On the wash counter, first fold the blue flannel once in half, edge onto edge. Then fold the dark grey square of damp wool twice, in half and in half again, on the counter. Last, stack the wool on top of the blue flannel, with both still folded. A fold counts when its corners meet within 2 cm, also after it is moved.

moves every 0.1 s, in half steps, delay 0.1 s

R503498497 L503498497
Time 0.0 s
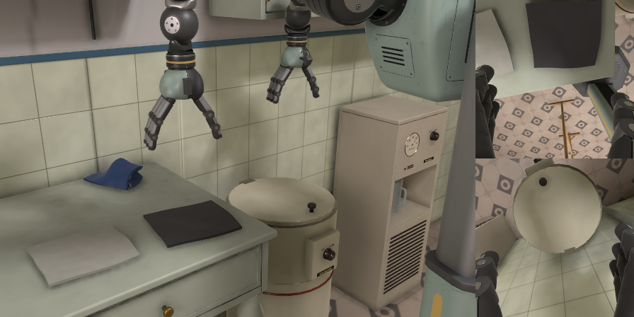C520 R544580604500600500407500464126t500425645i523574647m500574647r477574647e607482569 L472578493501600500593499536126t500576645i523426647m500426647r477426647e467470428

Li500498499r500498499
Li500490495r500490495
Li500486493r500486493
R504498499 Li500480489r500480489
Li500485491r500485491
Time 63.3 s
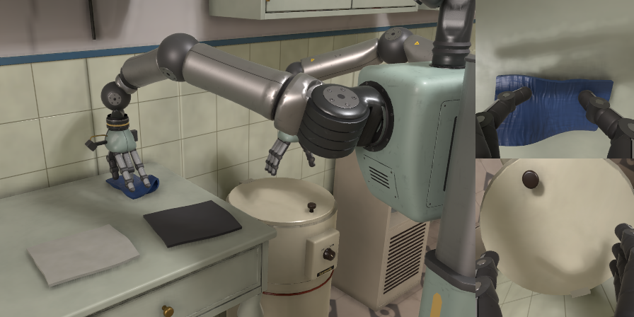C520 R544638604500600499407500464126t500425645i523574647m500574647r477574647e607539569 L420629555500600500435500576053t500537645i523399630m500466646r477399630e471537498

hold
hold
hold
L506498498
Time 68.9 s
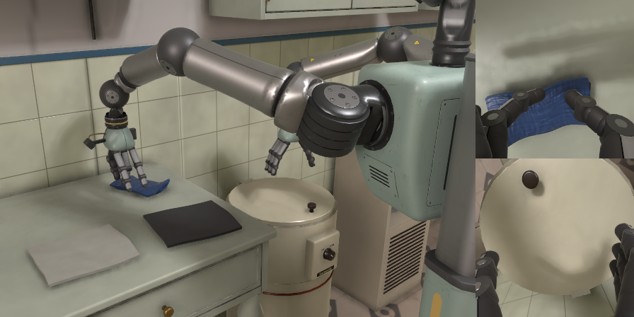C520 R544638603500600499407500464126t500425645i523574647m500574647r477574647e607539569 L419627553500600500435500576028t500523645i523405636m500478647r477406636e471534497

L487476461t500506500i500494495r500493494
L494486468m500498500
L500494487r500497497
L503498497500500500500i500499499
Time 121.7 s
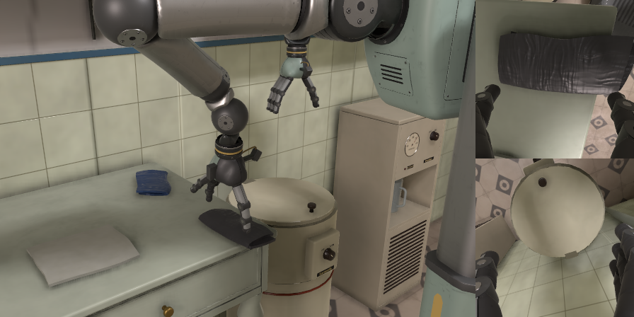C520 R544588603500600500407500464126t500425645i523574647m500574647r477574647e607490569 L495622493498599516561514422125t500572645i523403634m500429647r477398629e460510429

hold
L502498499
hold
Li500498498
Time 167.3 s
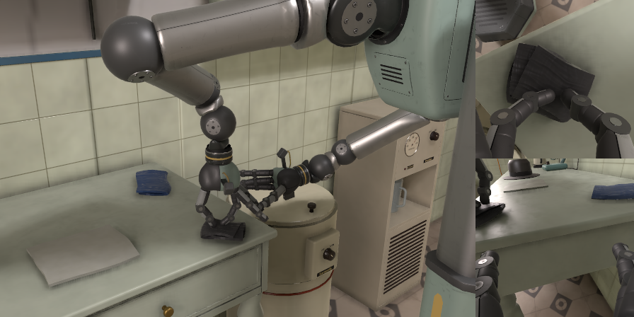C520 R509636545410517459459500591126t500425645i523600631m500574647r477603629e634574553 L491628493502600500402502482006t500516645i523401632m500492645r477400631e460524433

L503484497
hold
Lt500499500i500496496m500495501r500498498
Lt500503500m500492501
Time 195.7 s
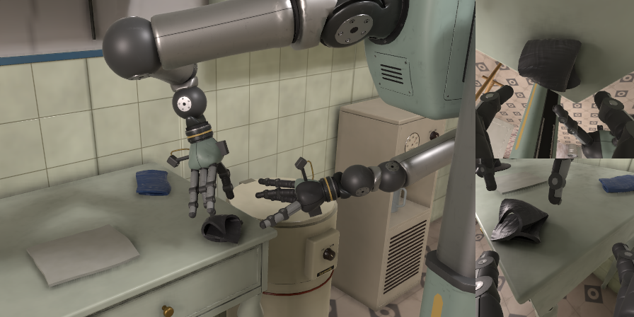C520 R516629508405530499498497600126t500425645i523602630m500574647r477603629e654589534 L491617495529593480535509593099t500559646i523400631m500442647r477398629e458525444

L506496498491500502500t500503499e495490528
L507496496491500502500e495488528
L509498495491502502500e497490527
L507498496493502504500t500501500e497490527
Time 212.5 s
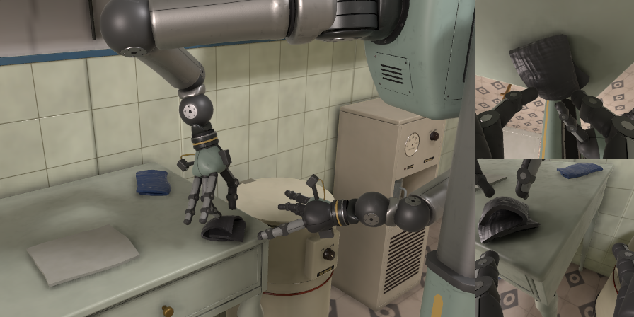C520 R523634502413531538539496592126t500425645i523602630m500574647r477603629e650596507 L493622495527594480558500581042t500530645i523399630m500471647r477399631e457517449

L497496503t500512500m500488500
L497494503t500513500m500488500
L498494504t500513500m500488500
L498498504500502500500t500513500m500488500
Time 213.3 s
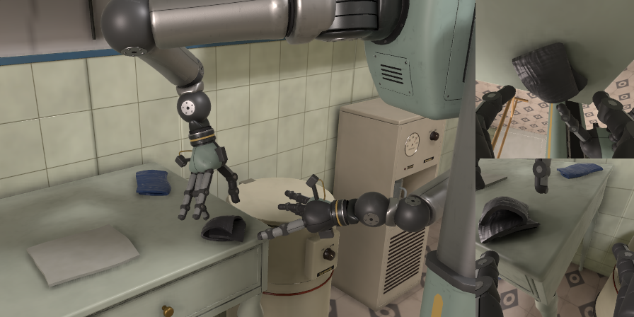C520 R523634502413531538539496592126t500425645i523602630m500574647r477603629e650596507 L490621497524595479564501577092t500555645i523399630m500446647r477399630e456517451

L500498503503514503500
L498498501503514503500
L498500504501512502500
L500500503501512502500
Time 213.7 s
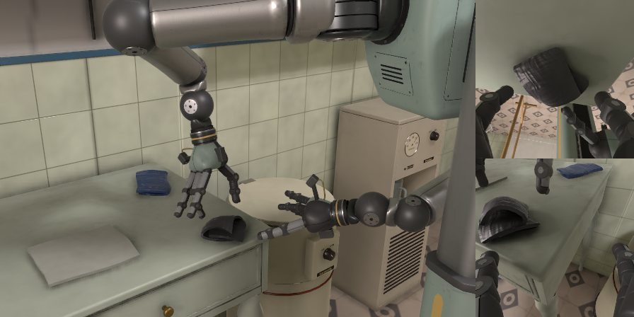C520 R523634502413531538539496592126t500425645i523602630m500574647r477603629e650596507 L490621498521595478571500570093t500556645i523399630m500445646r477399630e456517453

L498500501503514503500
L500500503503514503500
L500502503503512503500
R503498497 L500502503503512503500
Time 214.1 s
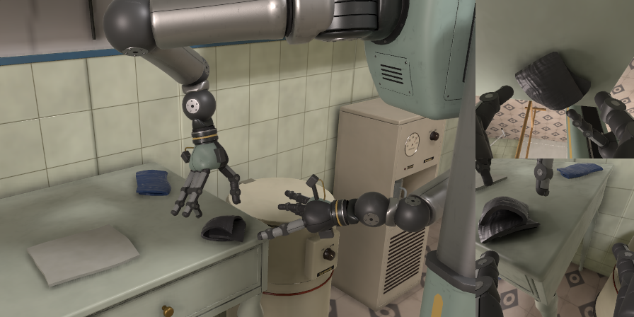C520 R523634502413531538539496592126t500425645i523602630m500574647r477603629e650596507 L489622499517596478578501563094t500556645i523399630m500445646r477399630e456518455

R500498487 L500502503501512504500
R495498476 L500504503500512503500
R491500471 L500512500501508502500
R489500475 L500520497e500500513
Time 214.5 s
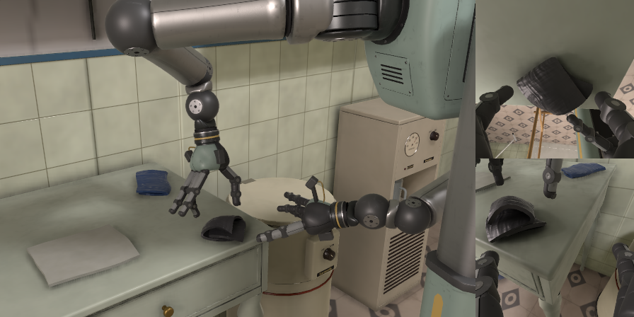C520 R521634498413531538539497592126t500425645i523602630m500574647r477603629e648597504 L488624500514596478583501556094t500556645i523399630m500445646r477399630e457518457

R484498482 L502522499e501504510
R483498486 L503520500e501508507
R481500490 L503520497
R478500490 L502520499
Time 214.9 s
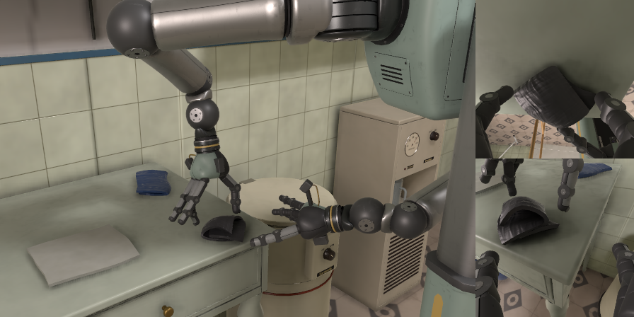C520 R518634495413531538539496592126t500425645i523602630m500574647r477603629e645597501 L488628500513597478583501556094t500556645i523399630m500445646r477399630e457519458

R477500488 L503520497
R478498490 L505516493
R488500495 L503510495
R497498497
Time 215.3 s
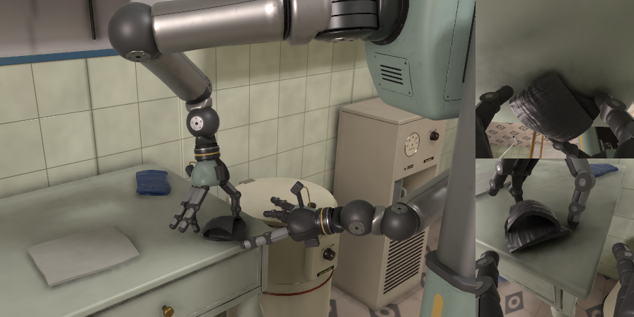C520 R512635493413531538539496592126t500425645i523602630m500574647r477603629e640596498 L488633499514597478583501556094t500556645i523399630m500445646r477399630e457521459

Re495498507
hold
hold
R497500503500498503500
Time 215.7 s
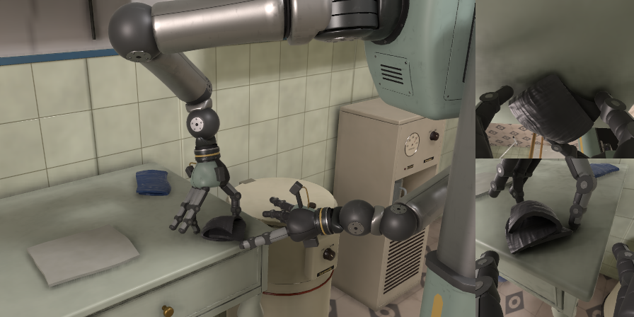C520 R512635493413531538539497592126t500425645i523602630m500574647r477603629e640596499 L488633499513597478583501556094t500556645i523399630m500445646r477399630e457521460

R492500507
R492500509
R495498510
R498498513
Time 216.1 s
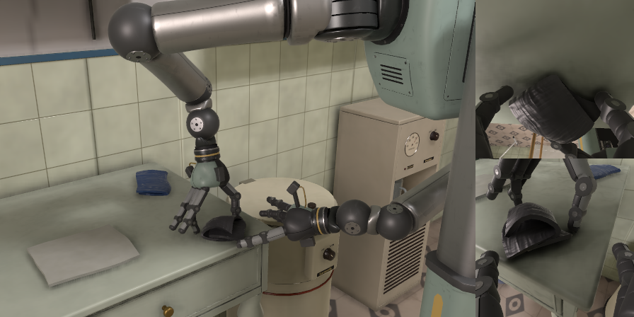C520 R510635495412530537538497592126t500425645i523602630m500574647r477603629e639596500 L488633499514597478583501556094t500556645i523399630m500445646r477399630e457521459

R499498514
R500498513
R500498513t500500499
R500498513
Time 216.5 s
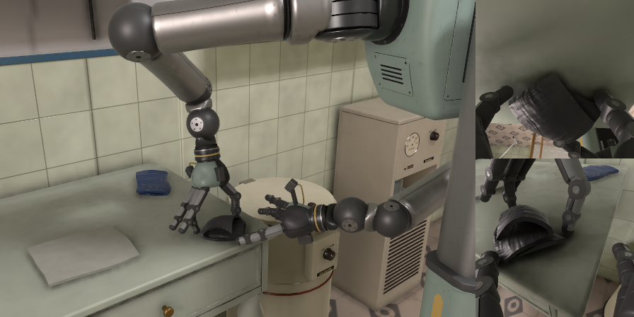C520 R510635498412530537538497592126t500425645i523602630m500574647r477603629e639596502 L488633499513597478583501556094t500556645i523399630m500445646r477399630e457521459

R503496513
R503496513t500499500
R502496511
hold
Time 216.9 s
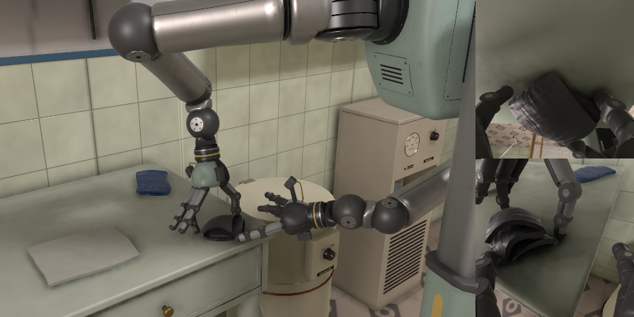C520 R510634500412530537538497592126t500424645i523602630m500574647r477603629e639596503 L488633499514597478583501556094t500556645i523399630m500445646r477399630e457521459

R501498502 L503498497
hold
hold
hold
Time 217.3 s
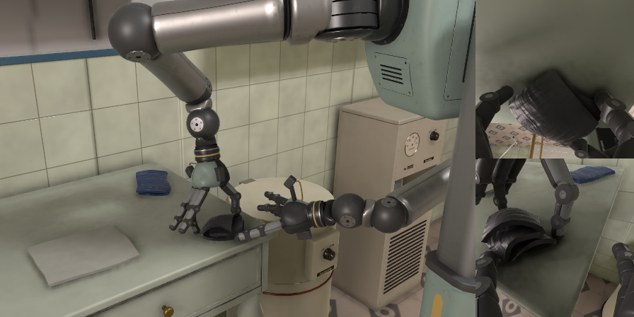C520 R510634501412530537538497592126t500424645i523602630m500574647r477603629e640596504 L488633499513597478583501556094t500556645i523399630m500445646r477399630e457521459

R508498488
R513498475500502500500e499500490
R515498474
R516498481
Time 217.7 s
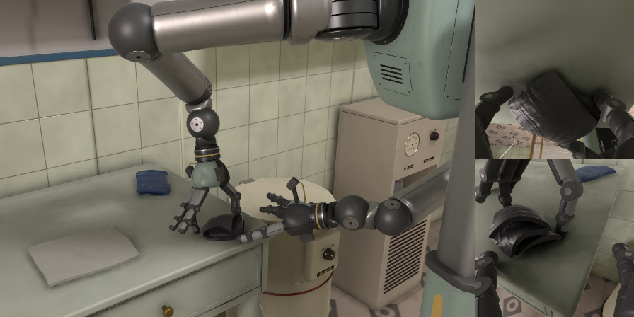C520 R511634498412530538538497592126t500424645i523602630m500574647r477603629e640596503 L488633499514597478583501556094t500556645i523399630m500445646r477399630e457521459

R522498492
R526498499
R527498503
R526500506
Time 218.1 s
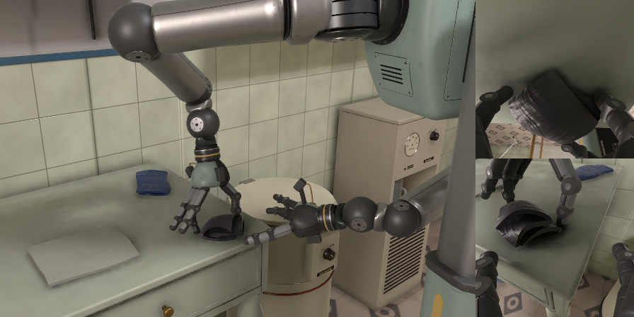C520 R516634497413530538539497592126t500424645i523602630m500574647r477603629e644596502 L488633499514597478583501556094t500556645i523399630m500445646r477399630e457521459

R522498510
R514498517
R508500525
R505500527
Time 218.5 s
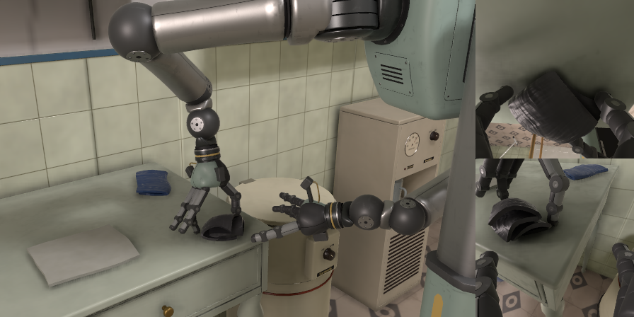C520 R519634500412530538539497592126t500424645i523602630m500574647r477603629e647596505 L488633499514597478583501556094t500556645i523399630m500445646r477399630e457521459

R503498519500500500500
hold
hold
hold
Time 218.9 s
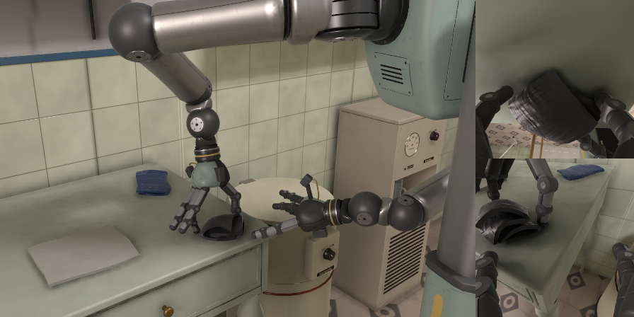C520 R519634503413530538539497592126t500424645i523602630m500574647r477603629e648596507 L488633499514597478583501556094t500556645i523399630m500445646r477399630e457521459

hold
R498500507
R496500514e491498513
R495498515
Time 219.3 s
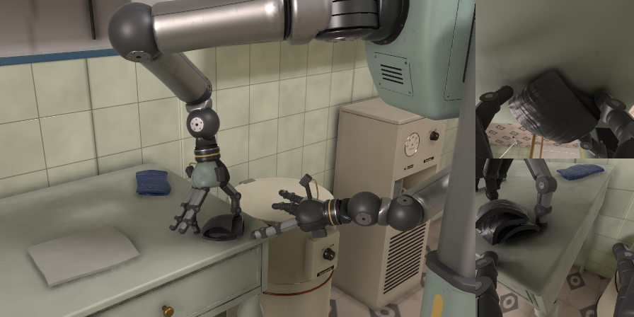C520 R519634504413530538539497592126t500424645i523602630m500574647r477603629e647596508 L488633499513597478583501556094t500556645i523399630m500445646r477399630e457521459

R493498514
R494500508
R494498505500500497500
R493498501
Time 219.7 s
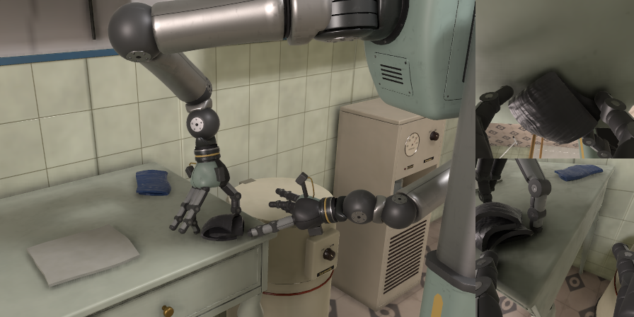C520 R517635507413531538539497592126t500424645i523602630m500574647r477603629e646596509 L488633499513597478583501556094t500556645i523399630m500445646r477399630e457521459

R492498499500500500500
R489498496
R488498495
R488498495
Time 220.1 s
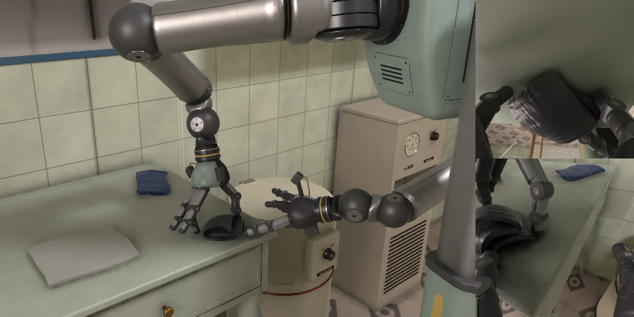C520 R514635506413531538539497592126t500424645i523602630m500574647r477603629e644596508 L488633499514597478583501556094t500556645i523399630m500445646r477399630e457521459

R489498494
R491498492
R492498491
R491498489
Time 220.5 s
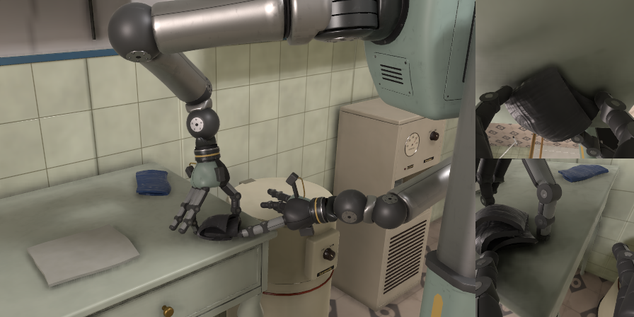C520 R512634505413531538539497592126t500424645i523602630m500574647r477603629e642596507 L488633499513597478583501556094t500556645i523399630m500445646r477399630e457521459

R492498488
R496498493
hold
hold
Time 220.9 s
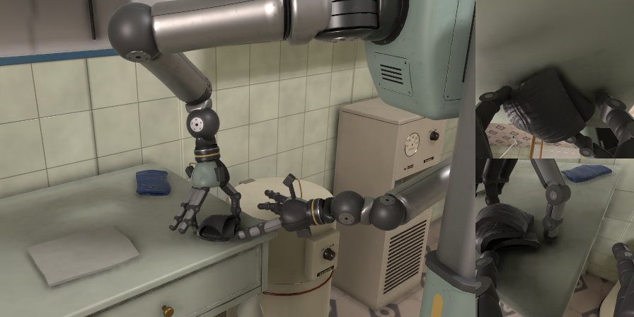C520 R510634504413531538539497592126t500424645i523602630m500574647r477603629e640596505 L488633499513597478583501556094t500556645i523399630m500445646r477399630e457521459

R511498498
R520498496501500502500e512500511
R520496496 L503498500500504500500
R511492498 L503498500500508500500
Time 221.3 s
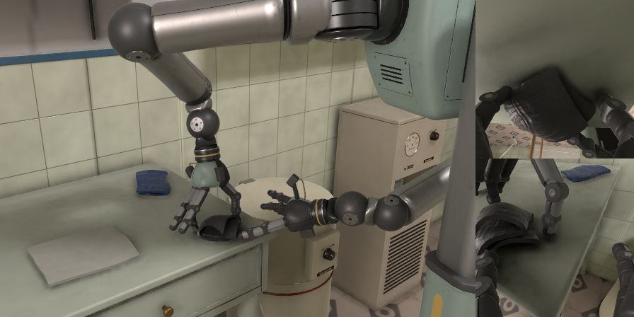C520 R512634503413531538539496592126t500424645i523602630m500574647r477603629e641596506 L488633499513597478583501556094t500556645i523399630m500445646r477399630e457521459

R504486499 L502498499500510500500
R500484500 L500498497500510500500
R496488501 L502498499500510500500
R491494502 L501498502500508500500
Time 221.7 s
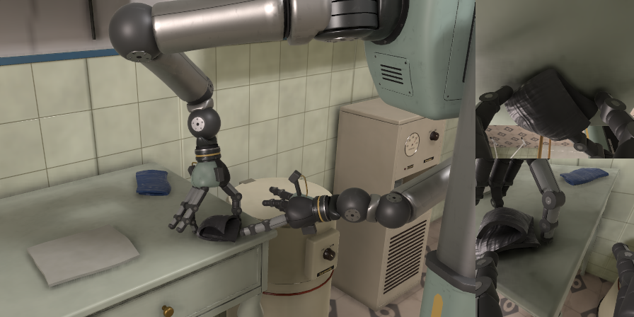C520 R512632503413531538539496592126t500424645i523602630m500574647r477603629e642596507 L488633499512597477587501549094t500556645i523399630m500445646r477399630e457521461

R485496505 L503498500500506500500
R482496507 L502498499
R484496506
R488494505
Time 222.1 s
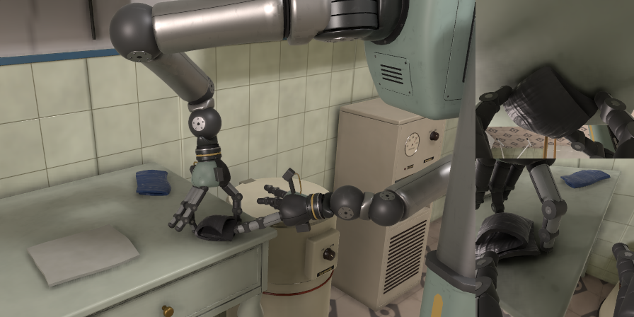C520 R509631505413531538539496592126t500424645i523602630m500574647r477603629e640595507 L488633499511596476589501546094t500556645i523399630m500445646r477399630e457521461

R493488504
R495482504
R498478504
R500480506
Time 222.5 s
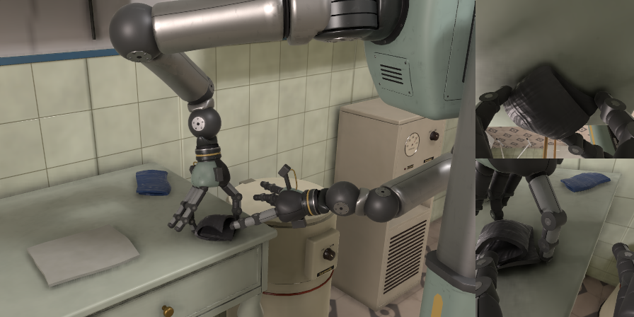C520 R507629506413531538539496592126t500424645i523602630m500574647r477603629e638595507 L488633499511596476589501546094t500556645i523399630m500445646r477399630e457521461

R501486507
R499490508
R502496511
R503498516e500498518
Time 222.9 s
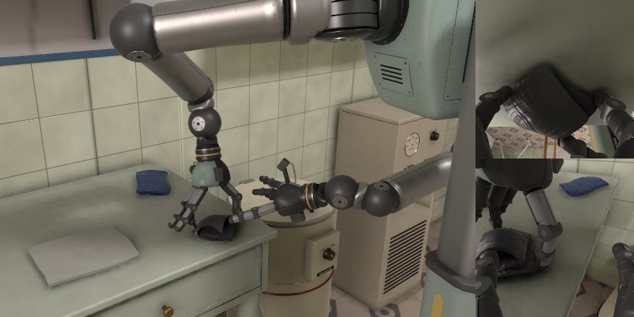C520 R506626508413531538539496592126t500424645i523602630m500574647r477603629e638595509 L488633499511596476589501546094t500556645i523399630m500445646r477399630e457521461

R504500517
R504500517
R504498510
hold
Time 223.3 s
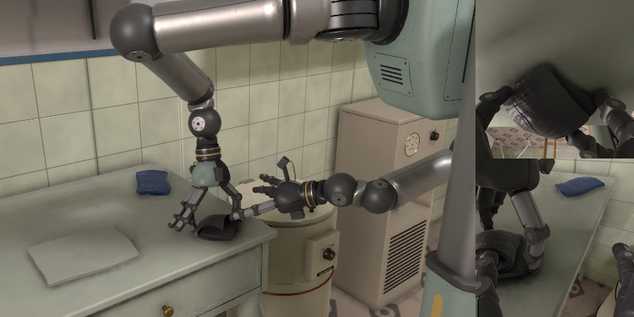C520 R507626511413531538539496592126t500424645i523602630m500574647r477603629e639595511 L488633499511596476589501546094t500556645i523399630m500445646r477399630e457521461

hold
hold
R503498500
hold
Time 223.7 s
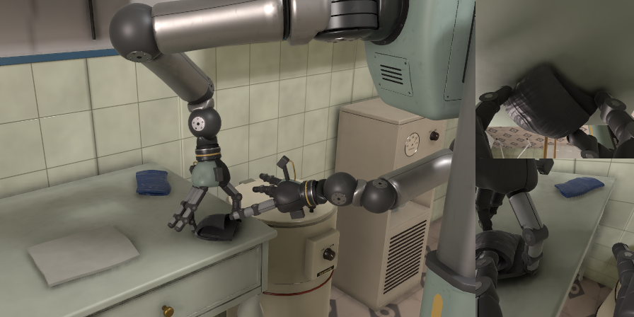C520 R507626512413531538539496592126t500424645i523602630m500574647r477603629e639595512 L488633499511596476589501546094t500556645i523399630m500445646r477399630e457521461

R506504498
R507510496498498501500
R506510498
R503504503
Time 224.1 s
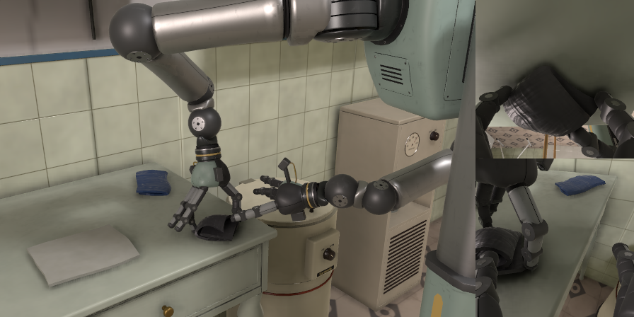C520 R507628511412531537538497592126t500424645i523602630m500574647r477603629e640595512 L488633499511596476589501546094t500556645i523399630m500445646r477399630e457521461

R498502507
R496500511
R496498511
R499498511
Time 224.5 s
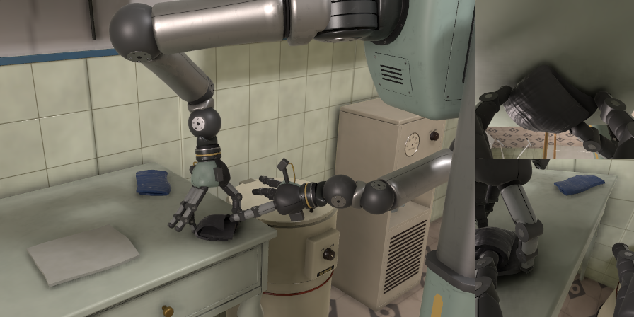C520 R507628513412530537538497593126t500424645i523602630m500574647r477603629e640595512 L488633499511596476589501546094t500556645i523399630m500445646r477399630e457521461

R502498511
R505498515
R506498513
R508498512
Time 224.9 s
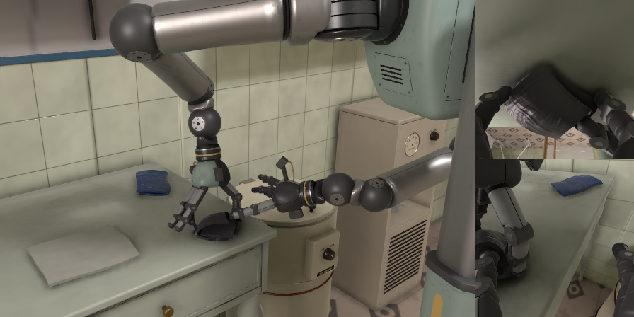C520 R507628517412531537538497593126t500424645i523602630m500574647r477603629e640594514 L488633499511596476589501546094t500556645i523399630m500445646r477399630e457521461

R507496508
hold
hold
hold
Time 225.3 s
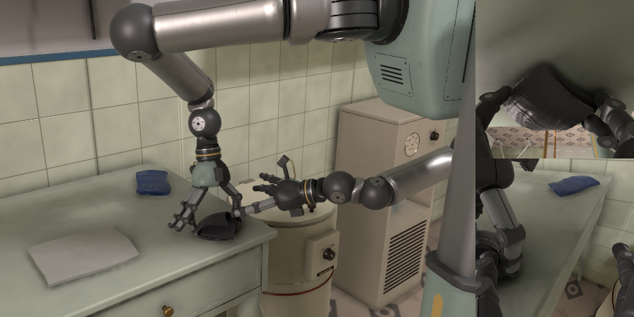C520 R507628518412531537538497593126t500424645i523602630m500574647r477603629e641594515 L488633499511596476589501546094t500556645i523399630m500445646r477399630e457521461

hold
R502498487e492498497
R502498477500502500500e488500489 L503496500
R498498473 L503486500
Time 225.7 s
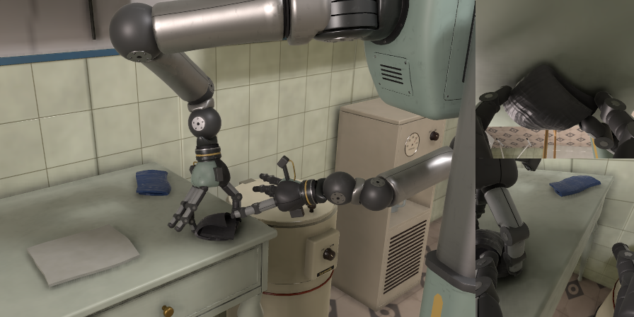C520 R507628515412531537538497592126t500424645i523602630m500574647r477603629e640594514 L488632499511596476589501546094t500556645i523399630m500445646r477399630e457521461

R496500474 L501474502
R495500476 L501470502
R493500474 L503472500
R492500475 L502474496502498499500
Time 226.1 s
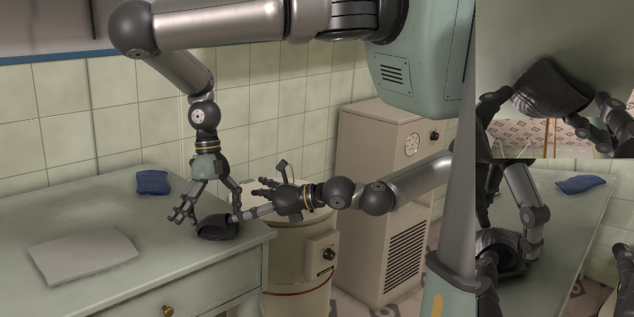C520 R505628510413531538539497592126t500424645i523602630m500574647r477603629e638595510 L488627499511597476589501546094t500556645i523399630m500445646r477399630e457519459

R493500477 L501474492503498495500
R493500474 L498476483503496492500
R495500473 L497480476505496490500
R498500473 L498488473
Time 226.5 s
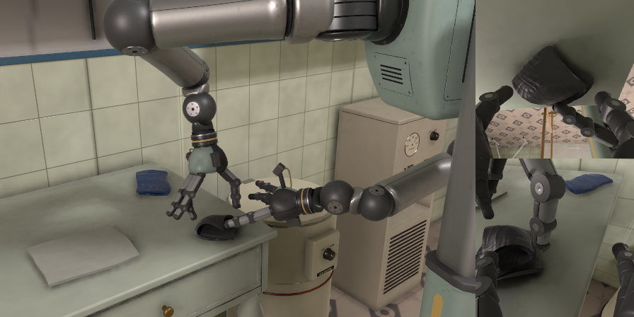C520 R504629505413531538539497592126t500424645i523602630m500574647r477603629e636595507 L487623497516596479587496548094t500556645i523399630m500445646r477399630e456517454

R502498475 L499496474
R509500477e494498490 L499502474
R510500478e496500493 L501506473
R507500486 L503510485
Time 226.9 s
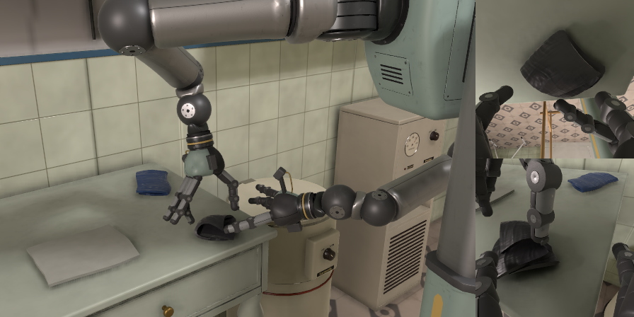C520 R504629500413531538539497592126t500424645i523602630m500574647r477603629e634595503 L486623491518596480587494549094t500556645i523399630m500445646r477399630e457516445

L503512495
L501512502
R504498499 L501514502
R512502495 L504514502
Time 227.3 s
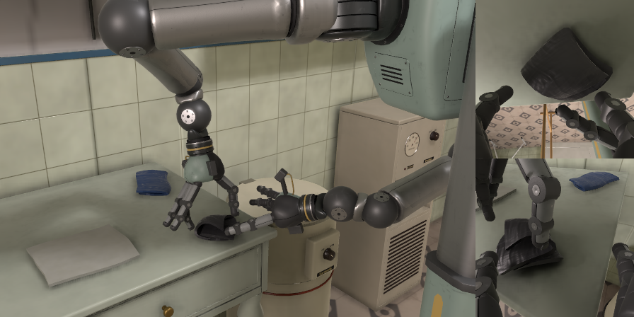C520 R504629499413531538539497592126t500424645i523602630m500574647r477603629e634595503 L486626490518596480587494549094t500556645i523399630m500445646r477399630e457517445

R521504490 L504512502
R526506488 L504512502
R528506492 L503512500
R527506495 L503508500
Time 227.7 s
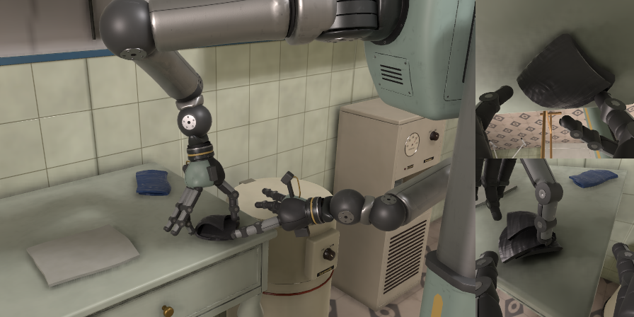C520 R509631497413531537538497592126t500424645i523602630m500574647r477603629e637595502 L487629491518596480587494549094t500556645i523399630m500445646r477399630e457518447

R529506496
R528506499
R527504501
R527506503
